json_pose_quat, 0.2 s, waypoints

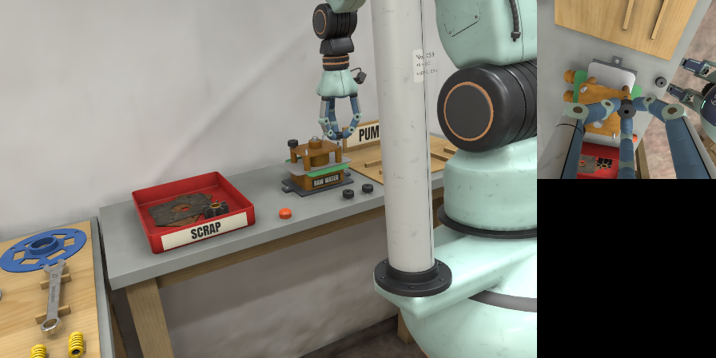R 386 -1 126, -1 0 -100, -97 24 1, 19, tips 0 -17 146, 15 9 146, -16 9 146. Base. Camera -411 515 408, 86 -35 -38, -41 -91 -9
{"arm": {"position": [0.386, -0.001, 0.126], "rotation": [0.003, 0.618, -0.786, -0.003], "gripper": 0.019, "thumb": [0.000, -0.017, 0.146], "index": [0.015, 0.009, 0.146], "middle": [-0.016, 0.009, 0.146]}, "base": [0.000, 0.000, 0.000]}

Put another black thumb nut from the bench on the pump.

{"arm": {"position": [0.386, -0.001, 0.117], "rotation": [0.003, 0.614, -0.789, -0.003], "gripper": 0.005, "thumb": [0.000, 0.001, 0.136], "index": [-0.008, -0.004, 0.131], "middle": [0.008, -0.004, 0.131]}}
